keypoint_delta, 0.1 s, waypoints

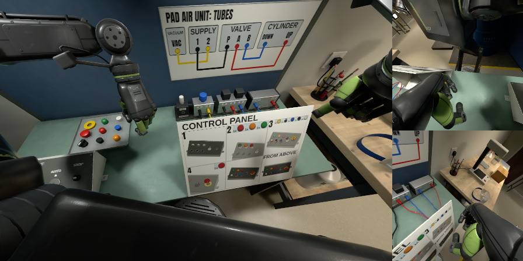R 287 227 203, -24 97 4, 89 20 42, 14, tips 17 27 106, 17 68 107, 6 43 74, -10 40 66, -21 39 60. L -192 326 240, -38 93 -4, -67 -25 70, 14, tips 18 -26 106, 17 -68 108, 7 -44 74, -10 -40 66, -21 -39 60. Base. Head 10 55. Camera 549, 0 82 57, 100 0 0

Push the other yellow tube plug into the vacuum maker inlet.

R499500500497500498505501502t500500500i501500500m500500499r500501499l500500500 L497544486530508439538497461t500500500m500500499r500499500l500500500 B500500499 E500500
